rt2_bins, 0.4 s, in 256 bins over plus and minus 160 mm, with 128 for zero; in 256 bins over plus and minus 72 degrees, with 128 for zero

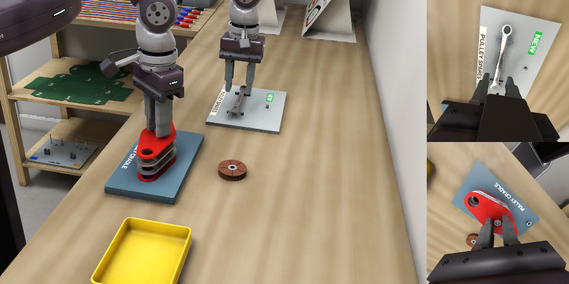R 403 -12 89, -1 0 -100, -84 54 0, 22. L 482 271 67, -1 0 -100, 99 10 -1, 38. Base. Camera 725 -704 517, -25 82 -52, 95 32 4

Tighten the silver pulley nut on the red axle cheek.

0 128 128 128 129 128 220 196 128 128 128 128 128 128 153 128 128 128
